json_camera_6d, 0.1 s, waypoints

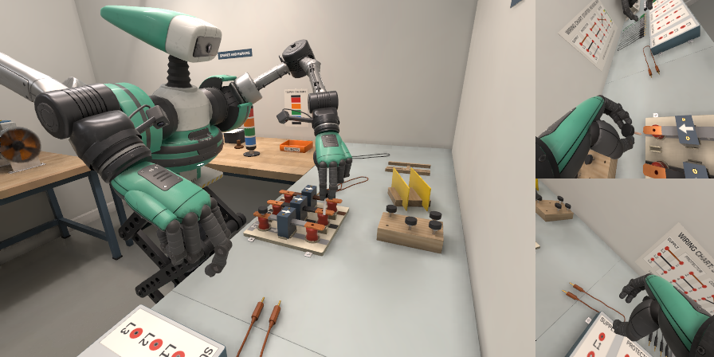R -95 104 371, 7 93 36, 94 6 -33, 40, tips 15 19 124, 24 74 125, 6 74 126, -10 41 66, -22 39 60. L 136 31 675, 7 93 36, -2 -36 93, 18, tips 15 -29 124, 24 -63 126, 6 -62 125, -10 -42 56, -22 -42 51. Base. Camera 1216, -6 -93 -36
{"right": {"position": [-0.095, 0.104, 0.371], "rotation": [0.329, -0.364, 0.871, 0.942, 0.059, -0.330], "gripper": 0.040, "thumb": [0.015, 0.019, 0.124], "index": [0.024, 0.074, 0.125], "middle": [0.006, 0.074, 0.126], "ring": [-0.010, 0.041, 0.066], "little": [-0.022, 0.039, 0.060]}, "left": {"position": [0.136, 0.031, 0.675], "rotation": [-0.997, 0.071, 0.009, -0.017, -0.356, 0.934], "gripper": 0.018, "thumb": [0.015, -0.029, 0.124], "index": [0.024, -0.063, 0.126], "middle": [0.006, -0.062, 0.125], "ring": [-0.010, -0.042, 0.056], "little": [-0.022, -0.042, 0.051]}, "base": [0.000, 0.000, 0.000]}

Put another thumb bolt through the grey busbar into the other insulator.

{"right": {"position": [-0.095, 0.104, 0.371], "rotation": [0.329, -0.364, 0.872, 0.942, 0.059, -0.331], "gripper": 0.040, "thumb": [0.014, 0.020, 0.125], "index": [0.024, 0.074, 0.125], "middle": [0.006, 0.074, 0.126], "ring": [-0.010, 0.041, 0.066], "little": [-0.021, 0.039, 0.059]}, "left": {"position": [0.112, 0.036, 0.678], "rotation": [-0.998, 0.066, 0.008, -0.016, -0.358, 0.934], "gripper": 0.003, "thumb": [0.017, -0.045, 0.120], "index": [0.023, -0.054, 0.123], "middle": [0.006, -0.055, 0.122], "ring": [-0.010, -0.043, 0.056], "little": [-0.021, -0.042, 0.051]}, "base": [0.001, 0.001, -0.001]}
